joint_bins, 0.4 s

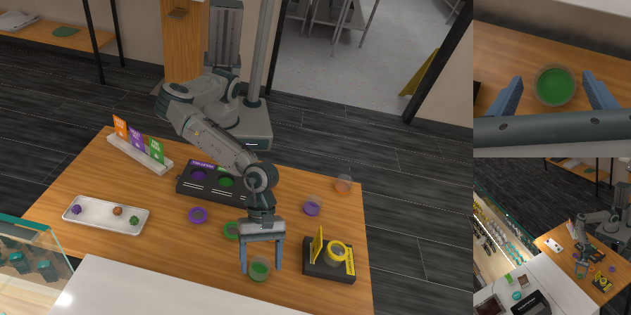R joints 32 70 81 81 -96 58 -130, 784 82 38, 59 6 -81, 9 -100 0, 76. Torso joints 403. Camera 1151 -70 748, -72 11 -68, 5 99 10

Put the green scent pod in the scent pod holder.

128 129 126 129 127 127 129 176 128
